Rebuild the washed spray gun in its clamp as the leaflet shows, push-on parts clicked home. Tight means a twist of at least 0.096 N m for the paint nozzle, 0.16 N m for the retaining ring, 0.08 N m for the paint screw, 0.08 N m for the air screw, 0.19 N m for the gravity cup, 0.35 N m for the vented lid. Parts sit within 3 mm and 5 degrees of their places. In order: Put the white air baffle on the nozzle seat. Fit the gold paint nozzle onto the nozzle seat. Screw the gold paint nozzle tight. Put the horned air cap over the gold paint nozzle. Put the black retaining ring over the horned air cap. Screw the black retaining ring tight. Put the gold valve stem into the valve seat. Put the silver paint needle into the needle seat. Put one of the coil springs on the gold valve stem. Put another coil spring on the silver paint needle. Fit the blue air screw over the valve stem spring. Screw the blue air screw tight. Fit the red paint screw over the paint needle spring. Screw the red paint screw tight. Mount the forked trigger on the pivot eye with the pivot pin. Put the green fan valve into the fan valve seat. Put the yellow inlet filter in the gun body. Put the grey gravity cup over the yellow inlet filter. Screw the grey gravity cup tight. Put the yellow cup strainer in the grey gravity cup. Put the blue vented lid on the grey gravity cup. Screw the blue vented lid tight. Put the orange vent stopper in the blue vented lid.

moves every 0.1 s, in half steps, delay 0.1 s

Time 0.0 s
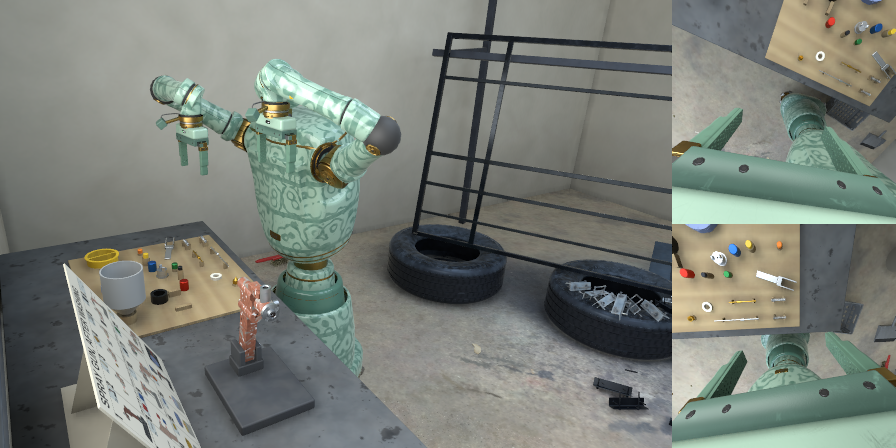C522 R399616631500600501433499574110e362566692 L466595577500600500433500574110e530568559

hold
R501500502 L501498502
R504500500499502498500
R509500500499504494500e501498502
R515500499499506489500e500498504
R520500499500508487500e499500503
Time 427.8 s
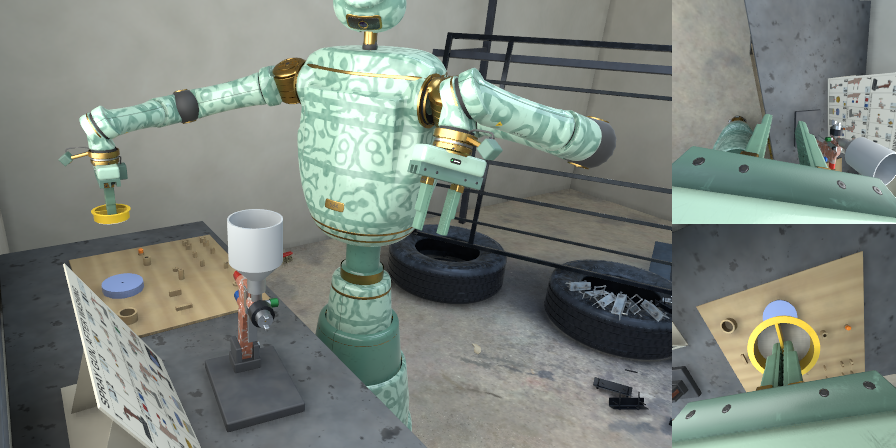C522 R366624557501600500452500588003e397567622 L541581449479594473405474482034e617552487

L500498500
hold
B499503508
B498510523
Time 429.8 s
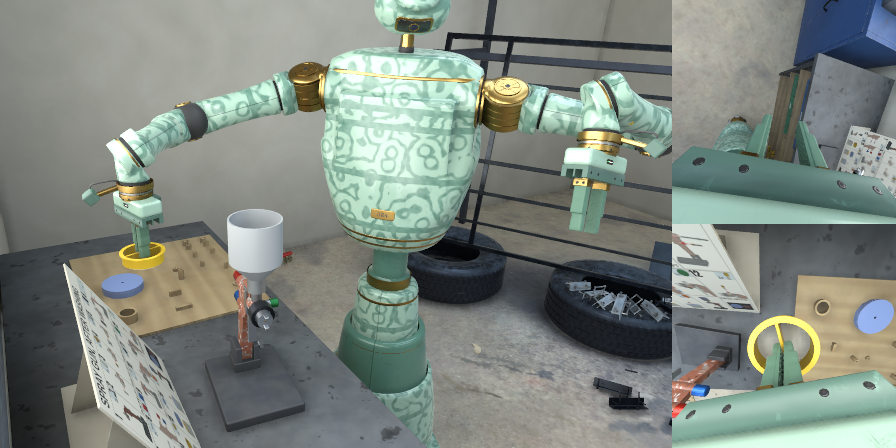C522 R406624499501600501425500567003e413566571 L607581455489594467416473452034e666552516

hold
hold
R524468485500504500500
R549438469500510500500
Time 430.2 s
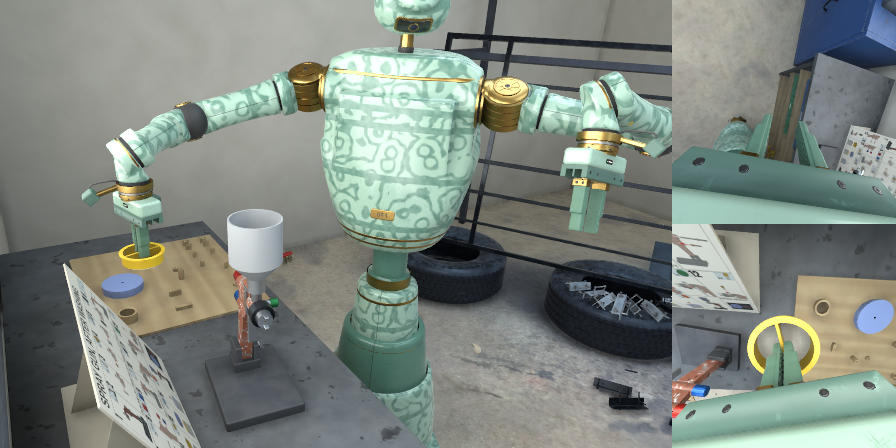C522 R407622498501600501426500568003e413566570 L606581455489594467416473452034e665552516

R563424460500510500500
R564424459500510500500
R564422459500510500500
R564422459502512499500
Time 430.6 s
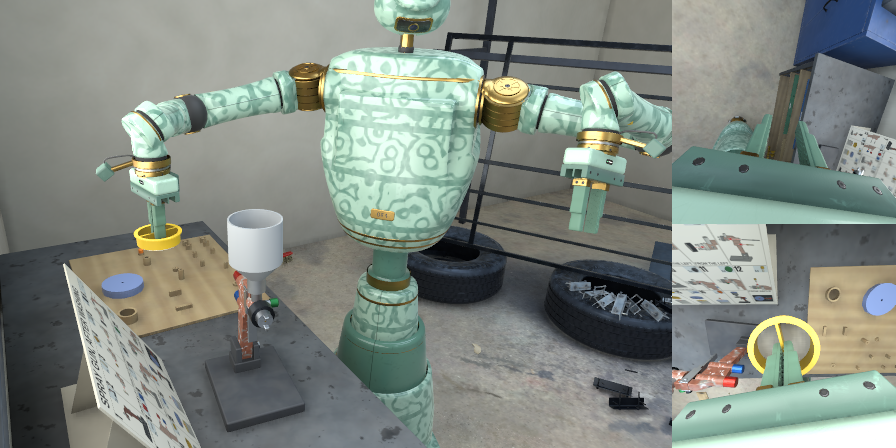C522 R421605489500600501432500573003e416558561 L607581455489594467416473452034e665552516

R566424458502512499500
R568424457499510498500
R568424457499510498500
R568426457500510500500
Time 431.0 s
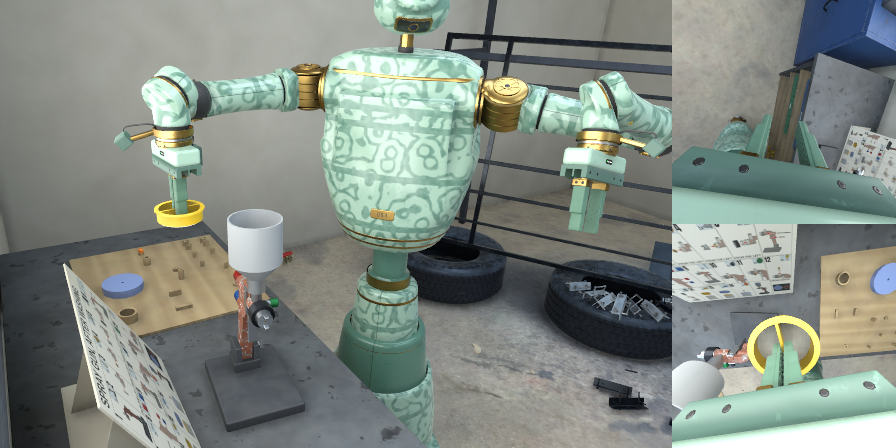C522 R436588479501600501439500579003e422548549 L607581455489594467416473452034e665552516

R568430457500510500500
R570430456499510498500
R573432454497510499500
R574438452498510501500
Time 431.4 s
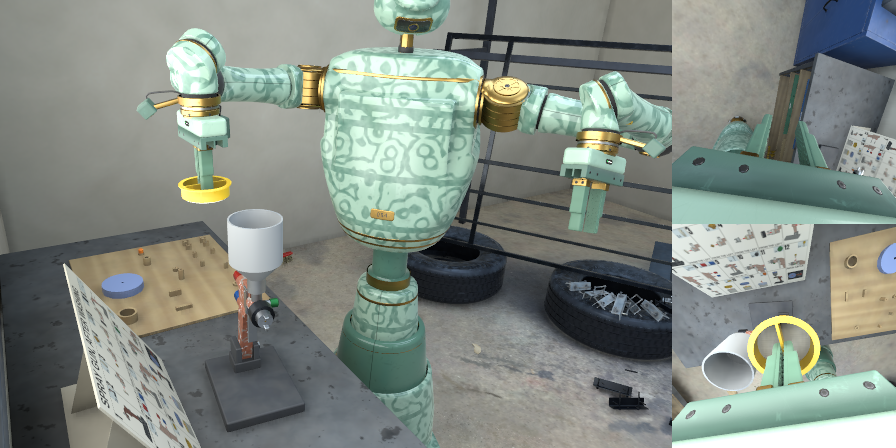C522 R451573469501600501445500584003e434536537 L606581455489594467416474452034e665552516

R579448449500510500500
R581462448500510500500
R571496455498512501500
R555530466498512501500
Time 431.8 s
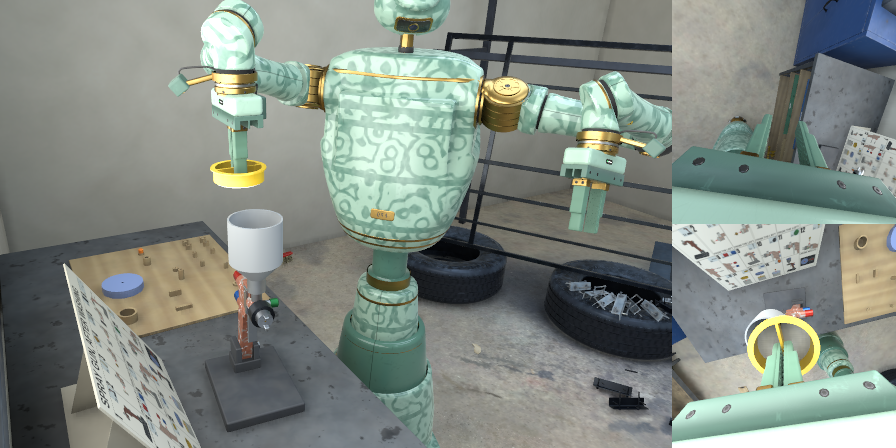C522 R468566458500600501453499588003e453529526 L607581454489594467416473452034e665552516

R530546480497510499500
R509542491497508499500
R500526500500506500500
hold
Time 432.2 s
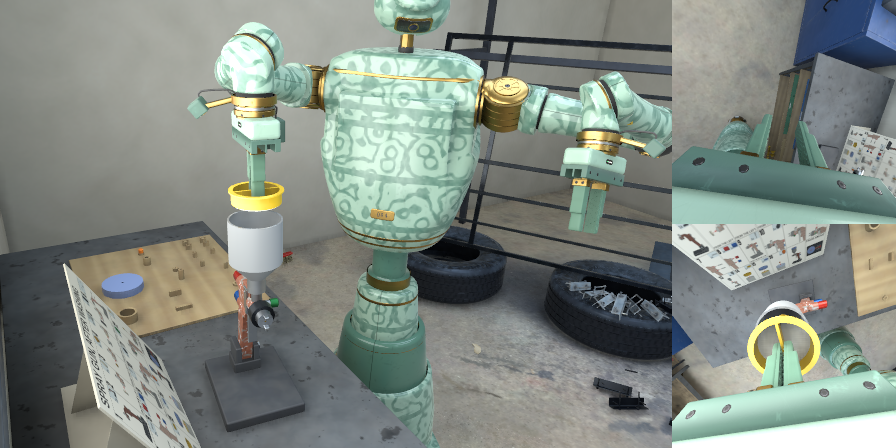C522 R471574455500600501458500591003e455533524 L606581455489594467416473452034e665552516

hold
hold
R496516497
R493530495
